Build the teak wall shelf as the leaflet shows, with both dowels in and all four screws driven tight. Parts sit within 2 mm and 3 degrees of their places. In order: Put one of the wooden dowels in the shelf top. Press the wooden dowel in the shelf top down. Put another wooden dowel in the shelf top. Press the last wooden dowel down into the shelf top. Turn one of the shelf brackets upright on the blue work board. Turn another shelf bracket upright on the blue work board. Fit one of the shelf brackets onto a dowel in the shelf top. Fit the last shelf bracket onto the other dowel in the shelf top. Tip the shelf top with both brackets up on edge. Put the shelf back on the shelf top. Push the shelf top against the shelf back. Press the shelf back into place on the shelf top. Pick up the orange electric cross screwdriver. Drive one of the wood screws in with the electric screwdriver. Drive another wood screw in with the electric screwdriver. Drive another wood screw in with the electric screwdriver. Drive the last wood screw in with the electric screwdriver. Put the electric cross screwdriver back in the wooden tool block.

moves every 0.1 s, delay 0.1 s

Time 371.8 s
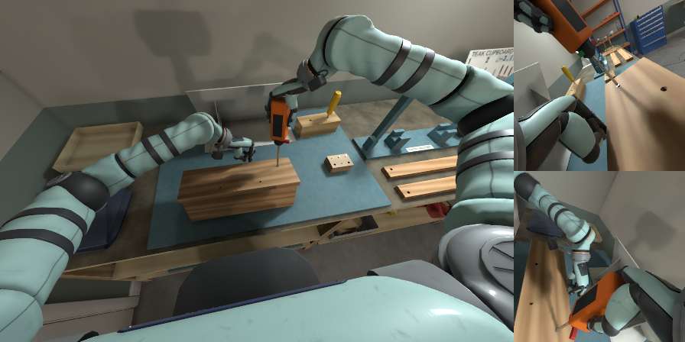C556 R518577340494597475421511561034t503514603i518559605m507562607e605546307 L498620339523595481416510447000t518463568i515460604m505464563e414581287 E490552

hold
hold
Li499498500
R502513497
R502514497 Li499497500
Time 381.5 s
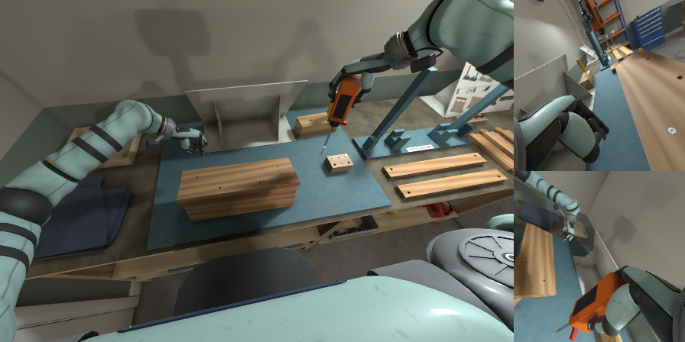C556 R555565345491599488423500564034t502514603i517559605m507562607e625539283 L457614343523595480416509446000t518463568i514460604m505464563e394576276 E490552

R449493480496499500500
R449494481496499500500
R449494481496500500500
R450493480496500500500
R451493480496500500500
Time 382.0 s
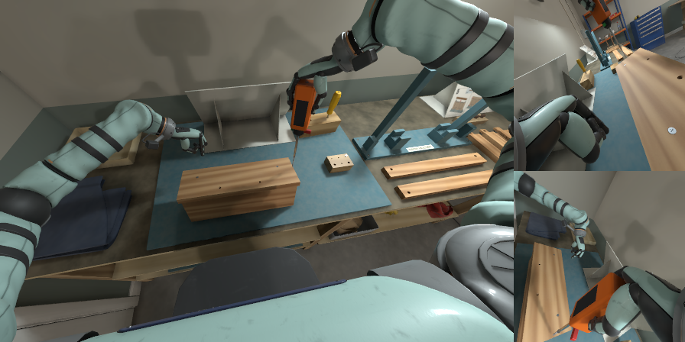C556 R524563334492598479423507563034t501514602i517559605m507562607e609539302 L457614343523595480416509446000t518463568i514460604m505464563e394576275 E490552

R457494483497500500500
R464495486497500501500
R474496489498500501500
R483497492499500500500
R492497496
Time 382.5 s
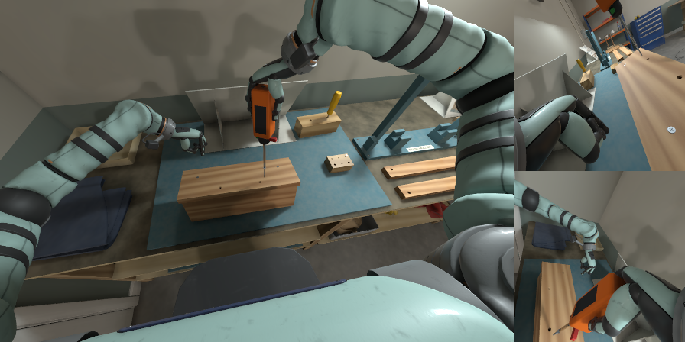C556 R505561326492596474423511563034t501514602i517559605m507562607e598537311 L458614343523595480416509446000t518463568i514460604m505464563e395576275 E490552

R498497498
hold
hold
hold
hold
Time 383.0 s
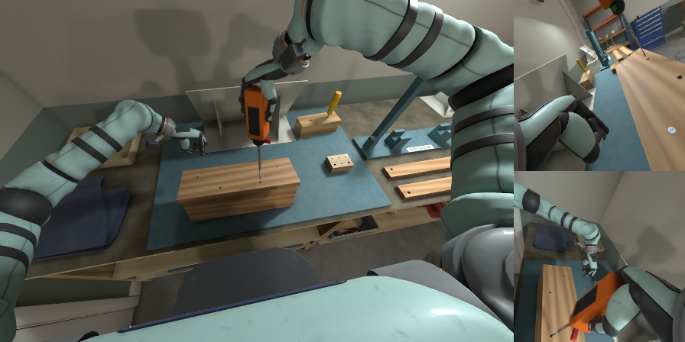C556 R503561326493596474423511563034t501514602i517559605m507562607e595536312 L457614343523595480416509446000t518463568i514460604m505464563e394576275 E490552

R501498499
R501498500
hold
Rt512546481
hold
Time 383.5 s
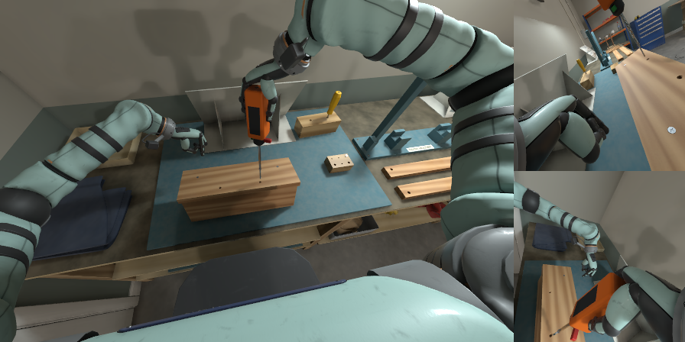C556 R503561326492596474423511563034t501514602i517559605m507562607e595536312 L458614343523595480416509446000t518463568i514460604m505464563e394576275 E490552

hold
R501499498
R500501497
R500502496
R500502496
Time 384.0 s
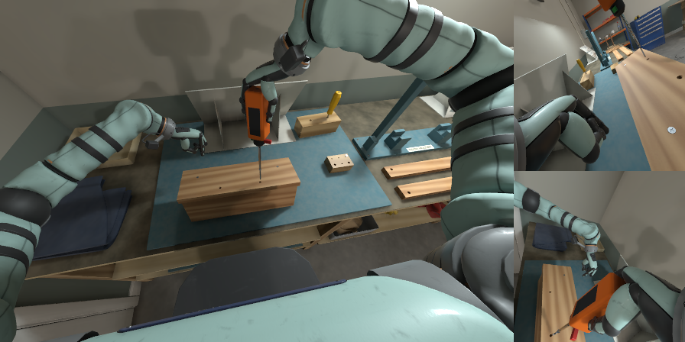C556 R503562325492596474423511563034t501514603i517559605m507562607e596537312 L458614343523595480416509446000t518463568i514460604m505464563e394576275 E490552

R500502497
R500503498
R500503498
R501503497
R501502497
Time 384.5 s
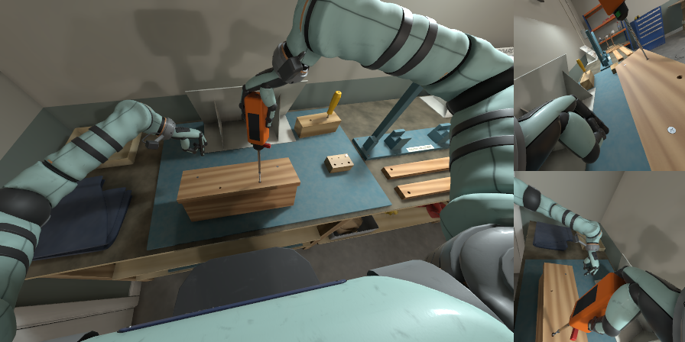C556 R503565325492596474423511563034t501514603i517559605m507562607e596538312 L458614343523595480416509446000t518463568i514460604m505464563e394576275 E490552

R500502497
R500503497
R501503498
R501502498
R500502498
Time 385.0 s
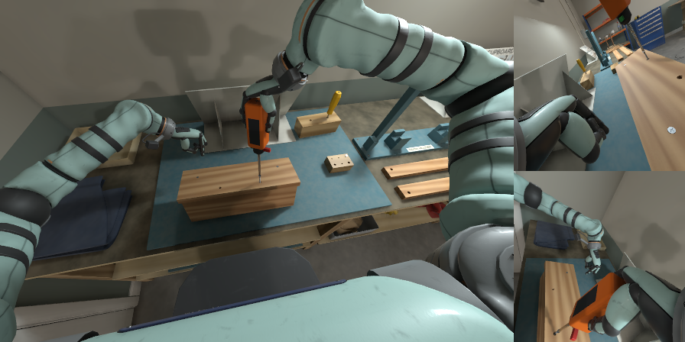C556 R503568324492596474423511563034t501514603i517559605m507562607e597540312 L458614343523595480416509446000t518463568i514460604m505464563e394576275 E490552

R500502498
hold
hold
R501501498
R501504497
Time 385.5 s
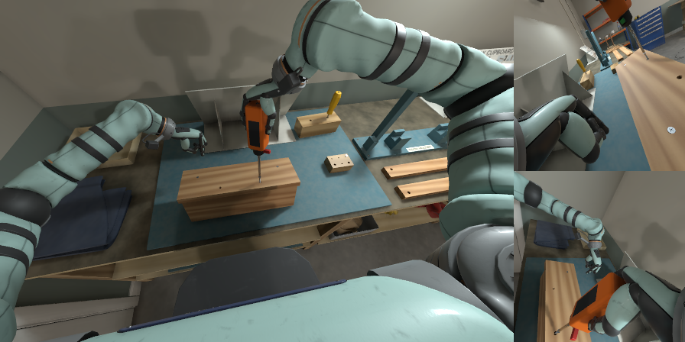C556 R503568324492596474423511563034t501514603i517559605m507562607e597540312 L458614343523595480416509446000t518463568i514460604m505464563e394576275 E490552

R501506497
R501509496
R501511496499500500500t516546480i500470486
R501512496
hold
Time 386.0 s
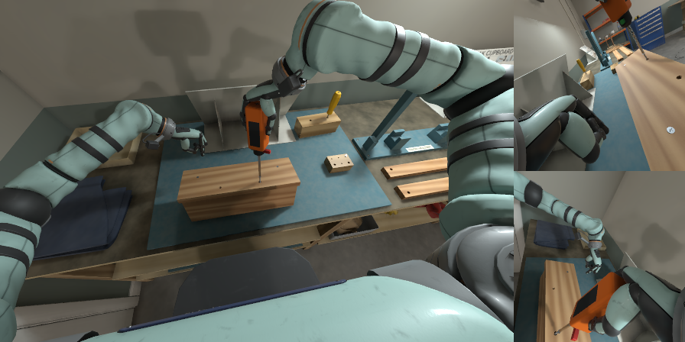C556 R503569324492596475423510563034t502514603i517559605m507562607e597541312 L458614343523595480416509446000t518463568i514460604m505464563e395576276 E490552

R501512496
R501512496
R501512496
R501513496
hold
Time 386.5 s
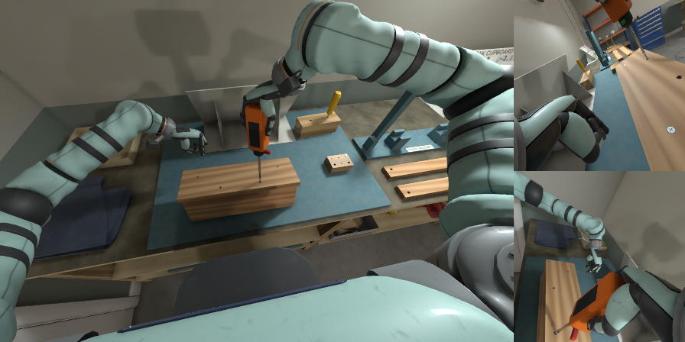C556 R503569324493596475423511562034t502513603i517559605m507561607e597541312 L458614343523595480416509446000t518463568i514460604m505464563e395576276 E490552

hold
R501512496
R501512495
R501512495
R501512496
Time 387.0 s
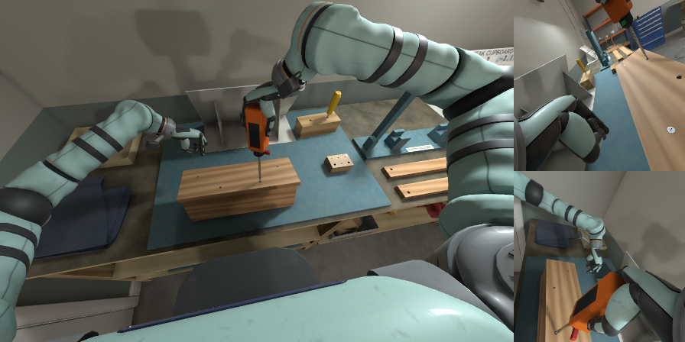C556 R503570324493596475423511562034t502513603i517559605m507562607e597541312 L457614343523595480416509446000t518463568i514460604m505464563e395576276 E490552

R501513496
hold
hold
hold
R501513496
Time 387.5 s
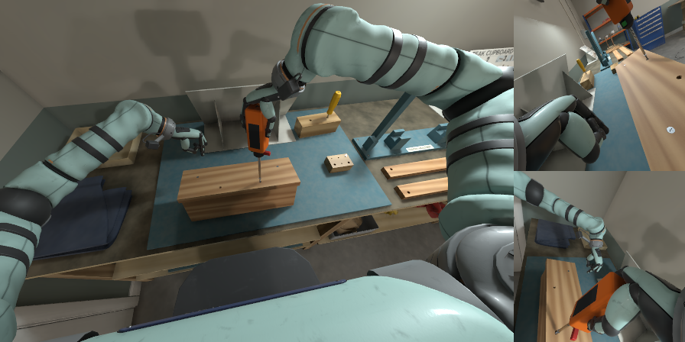C556 R503570324493596475422511562034t502514603i517559605m507562607e597541312 L457614343523595480416509446000t518463568i514460604m505464563e394576276 E490552

hold
hold
hold
R501512496
R501513496
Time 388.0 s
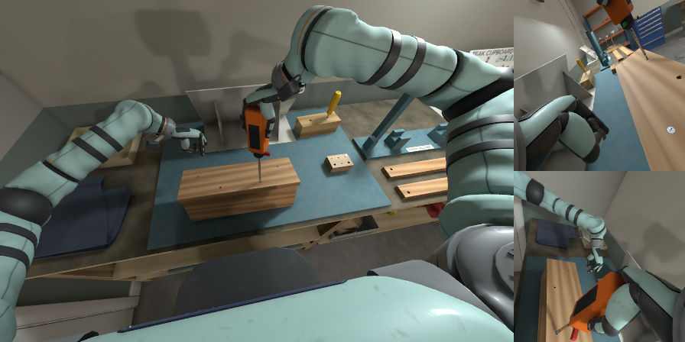C556 R503571323493596475422511562034t502514603i517559605m507562607e597542312 L458614343523595480416509446000t518463568i514460604m505464563e394576276 E490552

hold
hold
hold
hold
R502512496
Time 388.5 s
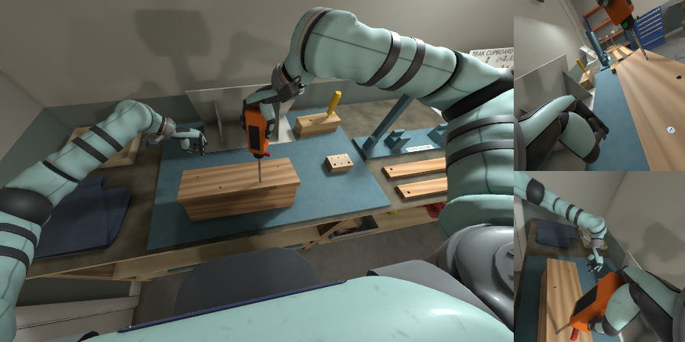C556 R503571323493596475422511562034t502514603i517559605m507562607e597542312 L457614343523595480416509446000t518463568i514460604m505464563e395576276 E490552

R502512496
R501512496
R501512496
hold
R501512497
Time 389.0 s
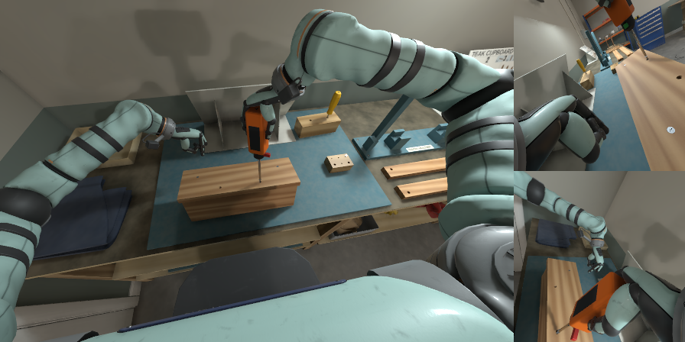C556 R503572323493596475422510562034t501514603i517559605m507562607e597542312 L458614343523595480416509446000t518463568i514460604m505464563e395576276 E490552

R501512497
R501512496
R501512496
R501512496
R501512496
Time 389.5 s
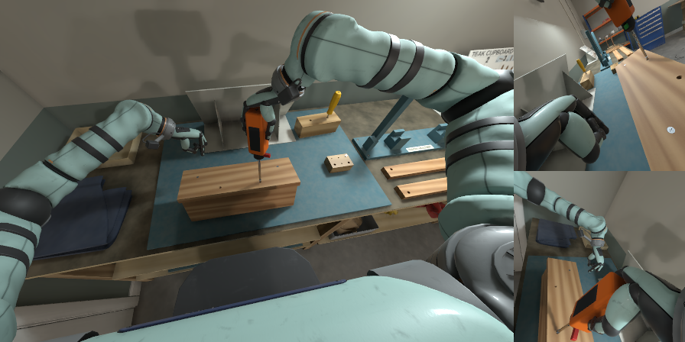C556 R503572323493596475422510562034t501514603i517559605m507562607e597542312 L457614343523595480416509446000t518463568i514460604m505464563e395576276 E490552

hold
R501513496
hold
hold
hold
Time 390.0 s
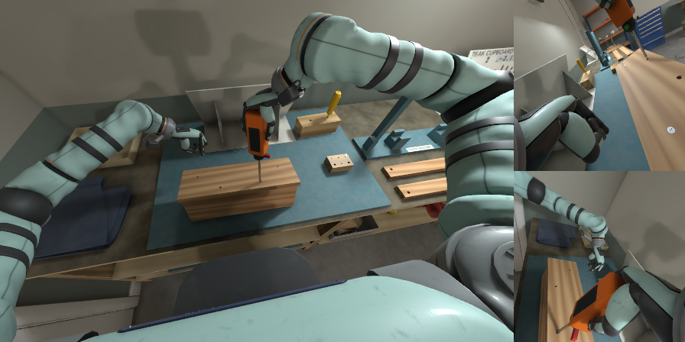C556 R503572323493596475422510562034t501514603i517558605m507562607e597543312 L457614343523595480416509446000t518463568i514460604m505464563e395576276 E490552

hold
hold
R502512496
R502512496
R501512496
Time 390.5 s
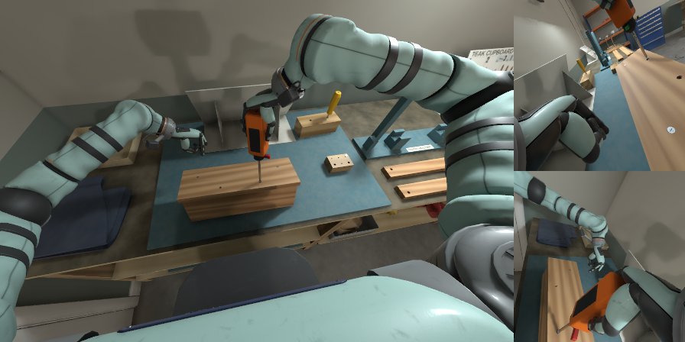C556 R503573323493596474422510562034t501514603i517558605m507562607e597543312 L458614343523595480416509446000t518463568i514460604m505464563e395576276 E490552

R501513497
hold
hold
R501512496
R501513496
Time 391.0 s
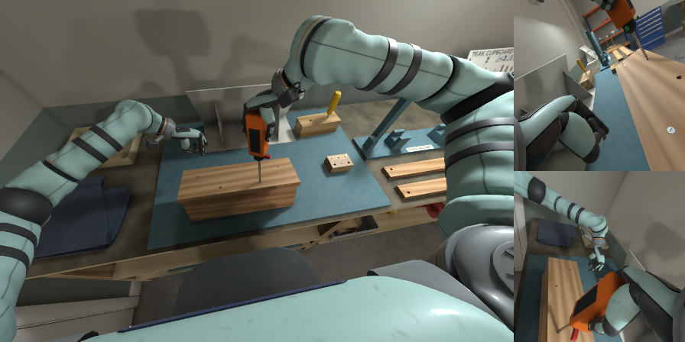C556 R503573323493596474422511561034t501514603i517558605m507562607e597543312 L457614343523595480416509446000t518463568i514460604m505464563e395576276 E490552

hold
hold
hold
hold
hold
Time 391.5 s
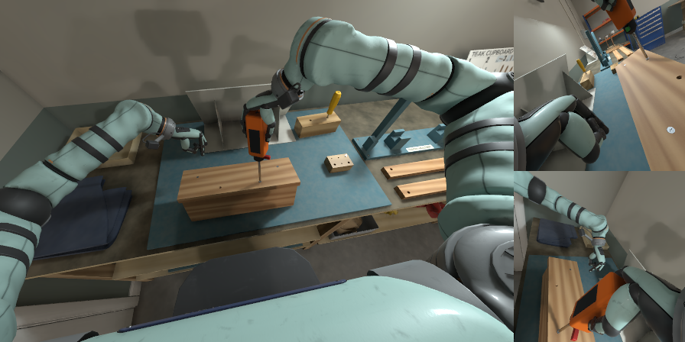C556 R503573323493596474422511561034t501514602i517558605m507562607e597543312 L458614343523595480416509446000t518463568i514460604m505464563e395576276 E490552

hold
R502512496
hold
R501513496
hold
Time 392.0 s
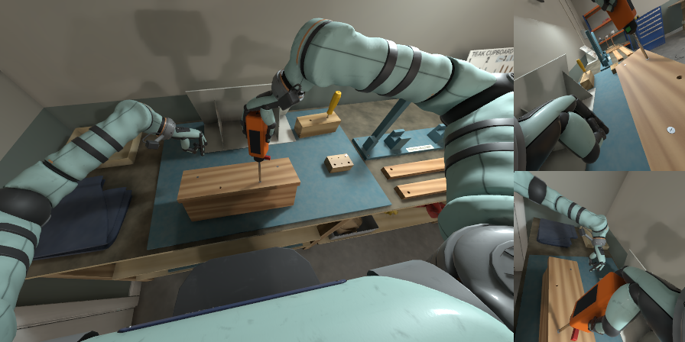C556 R503574323493596474422510561034t501514602i517558605m507562607e598544312 L458614343523595480416509446000t518463568i514460604m505464563e395576276 E490552

hold
hold
hold
hold
R502513497
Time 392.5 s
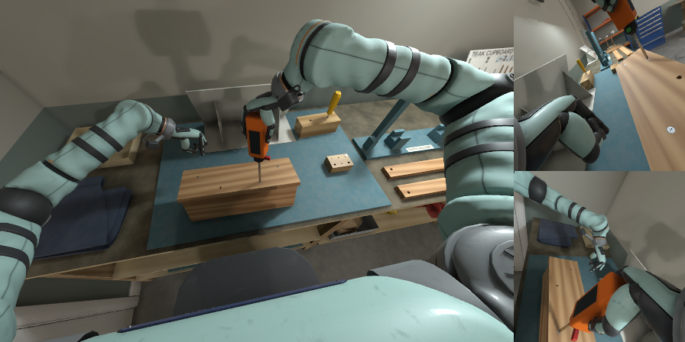C556 R503574323493596474422510561034t500514602i517558605m507562607e597544312 L458614343523595480416509446000t518463568i514460604m505464563e395576276 E490552

R502513497
hold
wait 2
R500504497
R499495497
R498489498
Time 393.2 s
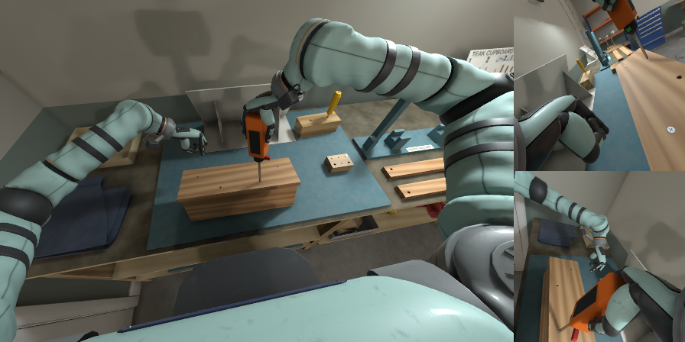C556 R503574322493596474422511561034t501514603i517558605m507562607e597543312 L458614343523595480416509446000t518463568i514460604m505464563e394576276 E490552

R498484499
R498477501
R502474505
R519488510501501500500
R537504514503501501500
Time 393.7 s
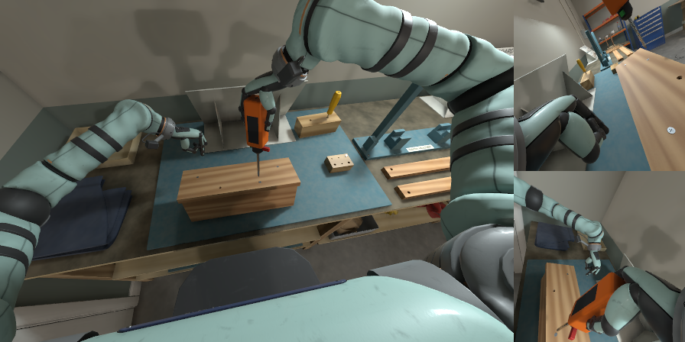C556 R504564324492596474423511563034t504513603i517559605m507561607e596538312 L458614343523595480416509446000t518463568i514460604m505464563e395576276 E490552

R546512516504500501500t512547480
R548513516503500500500
R547512515503501500500
R545512515503501500500
R544512515503500500500t511547480
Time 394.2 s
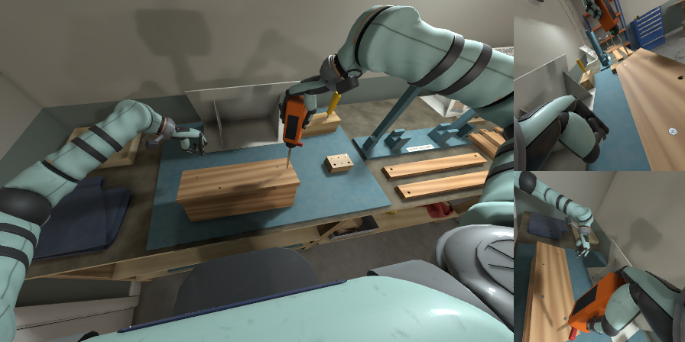C556 R528572333490598480424505564034t503513603i517559605m507561607e614542298 L457614343523595480416509446000t518463568i514460604m505464563e394576275 E490552

R544512516504500500500 L499499499
R545512516504501500500
R545512515503501500500
R545512515503500500500
R545512515503500499500
